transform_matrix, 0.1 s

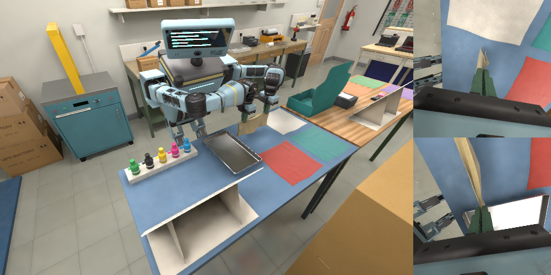R 397 141 137, -1 -1 -100, 100 -2 -1, 3. L 397 322 137, 0 0 -100, 100 0 0, 3. Base. Camera 1044 -527 740, -66 42 -63, 54 84 -1
right matrix: 0.017 1.000 -0.006 0.397 1.000 -0.017 -0.011 0.141 -0.012 -0.006 -1.000 0.137; gripper: 0.003
left matrix: 0.001 1.000 0.003 0.397 1.000 -0.001 0.002 0.322 0.002 0.003 -1.000 0.137; gripper: 0.003
base: 0.000 0.000 0.000

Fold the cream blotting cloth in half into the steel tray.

left gripper: 0.004
